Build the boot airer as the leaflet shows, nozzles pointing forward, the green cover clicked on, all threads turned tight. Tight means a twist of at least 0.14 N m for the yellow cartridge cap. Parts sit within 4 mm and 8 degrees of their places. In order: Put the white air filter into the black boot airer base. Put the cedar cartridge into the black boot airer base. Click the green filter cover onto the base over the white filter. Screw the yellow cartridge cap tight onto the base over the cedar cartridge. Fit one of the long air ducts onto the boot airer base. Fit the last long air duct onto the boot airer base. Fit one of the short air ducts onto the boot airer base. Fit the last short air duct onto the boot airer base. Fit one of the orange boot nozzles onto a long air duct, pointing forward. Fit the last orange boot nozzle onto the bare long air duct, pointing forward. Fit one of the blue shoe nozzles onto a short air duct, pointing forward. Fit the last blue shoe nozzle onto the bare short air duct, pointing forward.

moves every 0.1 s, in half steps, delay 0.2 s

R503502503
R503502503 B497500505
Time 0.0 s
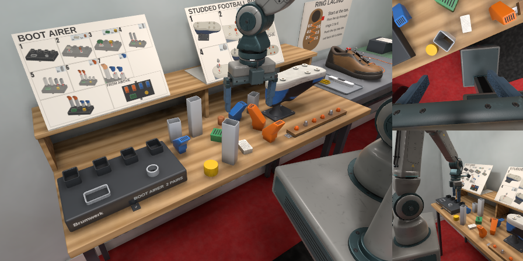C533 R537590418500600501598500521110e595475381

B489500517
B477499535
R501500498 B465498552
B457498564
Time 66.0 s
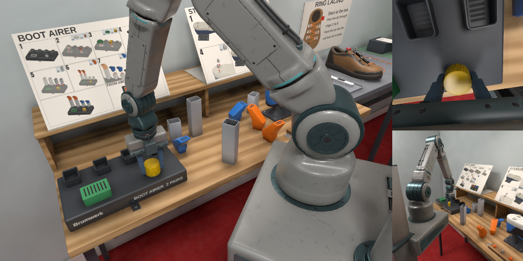C533 R465634406501600500596499526046e504498382

R502502501502602500500
R502502501502602500500
R502502501502604500500
R502500501502604500500
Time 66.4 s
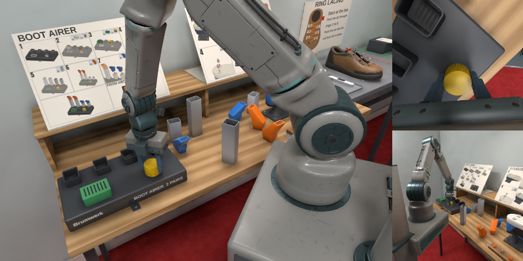C533 R465634406501600500589499455046e501499374

R502500501502604500500
R502500501502604500500
R502500501502604500500
R502500501502604500500
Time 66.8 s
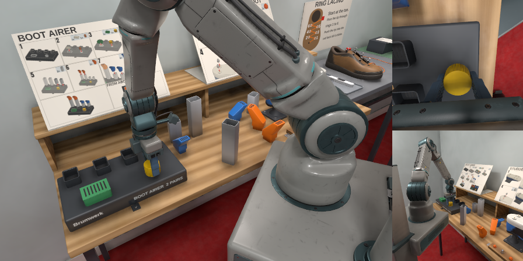C533 R465634407500600500536500407046e498502367

R502500501502598500500
R502500500502574500500
R502500500502552500500
R502500500500540500500
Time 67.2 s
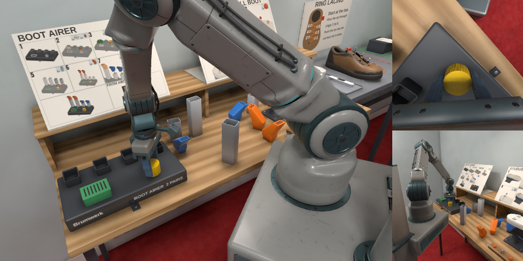C533 R465634407500600501467501406046e495506359

R502500500500538500500
R502500500502538500500
R502500500500534500500
R502500500500522500500
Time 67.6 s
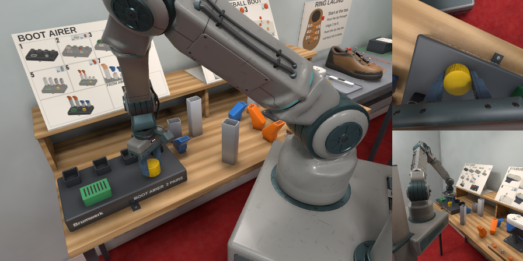C533 R465634407500600501444501417046e494507357

hold
hold
R504502499
hold
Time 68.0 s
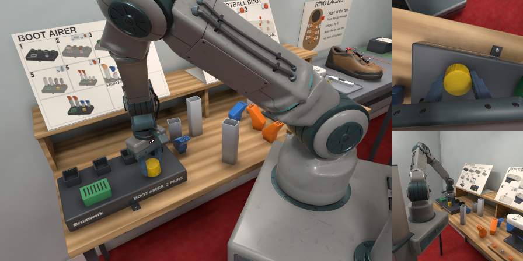C533 R465634407500600501431501427046e493508355

hold
hold
hold
R504502499500500500512
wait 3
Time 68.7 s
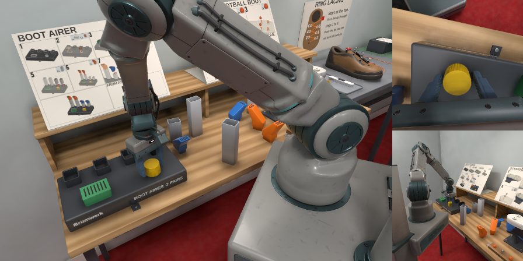C533 R465634406500600501431501428058e493508355

R503492503
R496470507
R492448510500494500500
R494434512500486500500
R504434509500476500514
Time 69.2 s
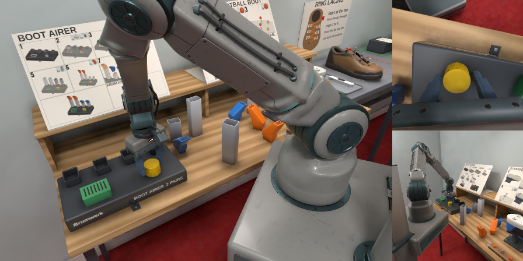C533 R464630407500600501431501427058e496505354

R517442510500468500500
R532452513500462500500
R545460518500460500500
R554464520500458500500
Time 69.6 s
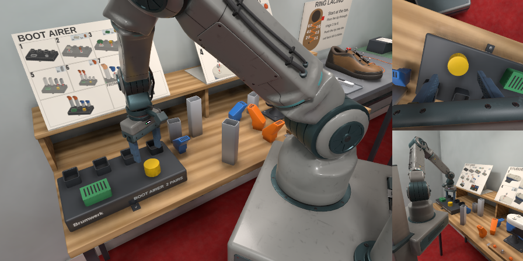C533 R465617409500600501446501416072e504497354

R559470523500458500500
R561474525500460500500
R566476526500460500500
R567476525500460500500
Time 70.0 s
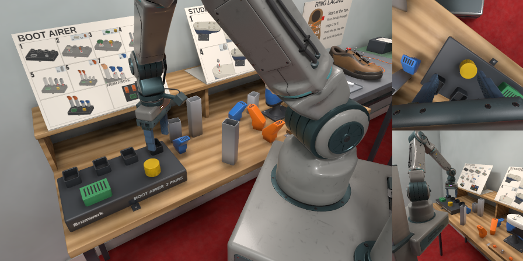C533 R475610413500600501472501404072e514489360

R570478527500460500500
R570480527500460500500
R570480527500460500500
R568478527500460500500
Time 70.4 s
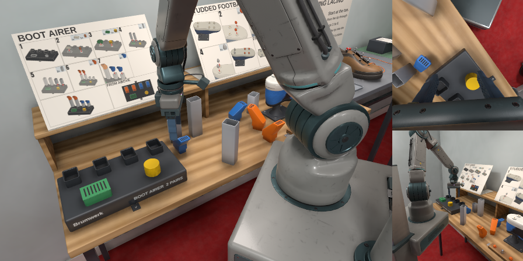C533 R489605417500600501501501400072e525482365

R570478527500460498500
R567478525500460498500
R570480527500460500500
R568482527500460500500
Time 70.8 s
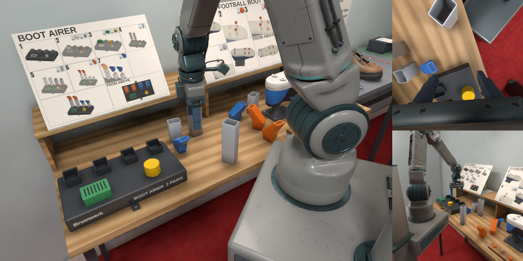C533 R502600422500600501529501404072e537477370

R566484528500460500500
R562488527500460500500
R559494525500460500500
R554502522500460498500
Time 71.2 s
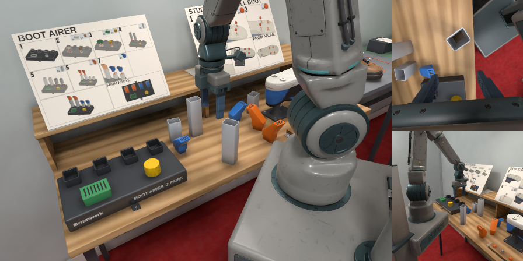C533 R514596426499600501552501414072e546475372

R546514520500460498500
R532528515500462500500
R519542510500466500500
R510550506500474500500
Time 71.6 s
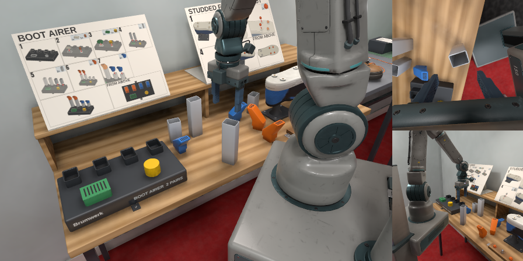C533 R524595430500600501574501432072e551474374

R505552505500484500500
R503540505
R503524505500498500500
R503510503
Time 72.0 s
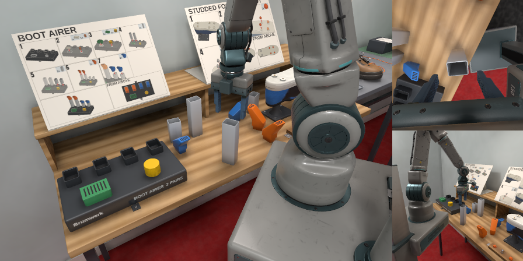C533 R527605431500600501585500448072e541477380

hold
hold
R505520505498500500500
R508534508
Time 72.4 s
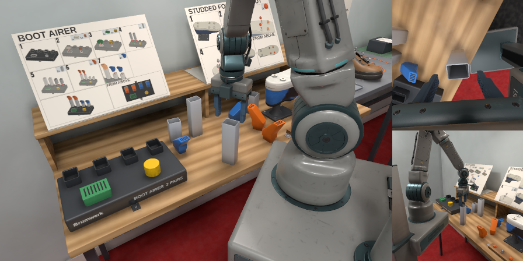C533 R527606431500600501585500448072e541477380

R508544508
R505544505
R505544503
R505544503
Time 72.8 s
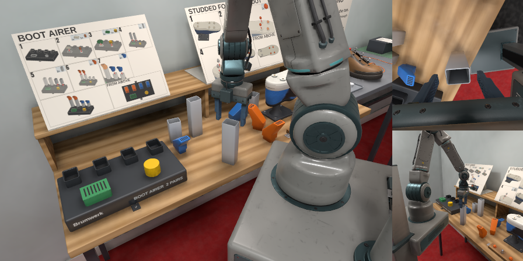C533 R527612432500600500585500448072e535480386

R505542503
R505540503
R505526503
R503514503
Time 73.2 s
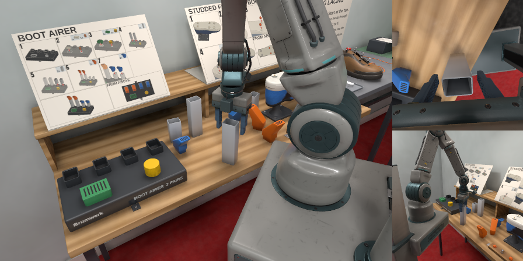C533 R527619432500600500585500448072e532483391

hold
hold
hold
hold
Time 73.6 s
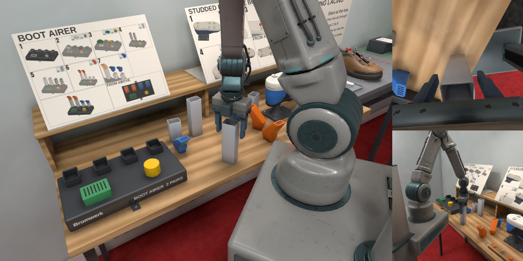C533 R527622432500600500586500448072e531485394

R504504501
R504506501
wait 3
R504506501500500500462
hold
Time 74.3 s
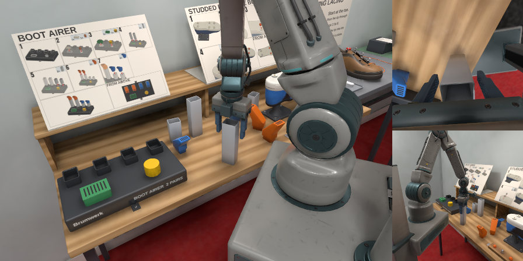C533 R527622431500600500585500448072e531485394

hold
hold
hold
hold
